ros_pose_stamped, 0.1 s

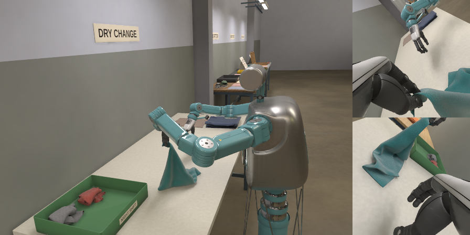R 529 -112 934, 2 5 -100, 31 95 6, 54, tips 15 12 124, 21 81 125, 4 81 125. L 526 246 1054, 5 -16 -99, -30 94 -17, 0, tips 14 -35 125, 21 -50 125, 2 -49 126. Base. Camera -5 1443 1539, 35 -90 -26, -93 -35 -5
right_pose: {position: {x: 0.5290, y: -0.1116, z: 0.9344}, orientation: {x: 0.156, y: 0.987, z: 0.027, w: 0.006}}
right_gripper: {position: 0.0539}
right_thumb: {thumb_x: 0.0155, thumb_y: 0.0121, thumb_z: 0.1241}
right_index: {index_x: 0.0209, index_y: 0.0812, index_z: 0.1253}
right_middle: {middle_x: 0.0037, middle_y: 0.0808, middle_z: 0.1255}
left_pose: {position: {x: 0.5262, y: 0.2459, z: 1.0540}, orientation: {x: -0.155, y: 0.984, z: -0.082, w: 0.013}}
left_gripper: {position: 0.0000}
left_thumb: {thumb_x: 0.0144, thumb_y: -0.0345, thumb_z: 0.1248}
left_index: {index_x: 0.0209, index_y: -0.0498, index_z: 0.1255}
left_middle: {middle_x: 0.0017, middle_y: -0.0490, middle_z: 0.1257}
base: {forward: 0.0000, left: 0.0000, turn_left: 0.000}

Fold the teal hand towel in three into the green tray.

right_pose: {position: {x: 0.5289, y: -0.1112, z: 0.9345}, orientation: {x: 0.156, y: 0.987, z: 0.027, w: 0.006}}
right_gripper: {position: 0.0542}
right_thumb: {thumb_x: 0.0155, thumb_y: 0.0120, thumb_z: 0.1241}
right_index: {index_x: 0.0209, index_y: 0.0814, index_z: 0.1253}
right_middle: {middle_x: 0.0038, middle_y: 0.0810, middle_z: 0.1255}
left_pose: {position: {x: 0.5228, y: 0.2653, z: 1.0274}, orientation: {x: -0.151, y: 0.986, z: -0.075, w: 0.013}}
left_thumb: {thumb_x: 0.0191, thumb_y: -0.0669, thumb_z: 0.1109}
left_index: {index_x: 0.0188, index_y: -0.0281, index_z: 0.1146}
left_middle: {middle_x: 0.0049, middle_y: -0.0397, middle_z: 0.1198}
